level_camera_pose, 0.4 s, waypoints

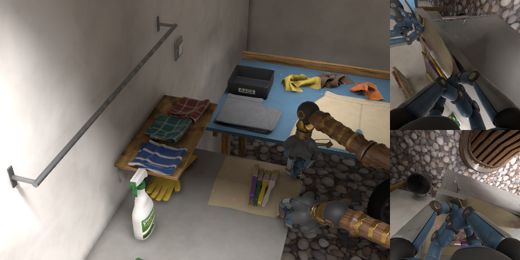R 381 1279 1451, -8 99 -6, -69 -10 -72, 0, tips 0 -1 172, -26 0 109, 0 12 178, 16 0 140. L 316 1264 1229, -36 65 67, 72 65 -25, 0, tips 0 1 172, -27 0 110, 0 -13 180, 15 0 140. Base. Camera 2206, -1 59 81, 100 1 0
R595820613492599494431490428000t500500500i500500500m500500500r500500500 L579816557464565567572565475000t500500500i500500500m500500500r500500500 B500500500

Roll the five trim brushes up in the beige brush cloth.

R594817613492600498431493428000t500503499i500500504m500490494r507500489 L579812557465567565573563475000i500500504m500510494r506500490
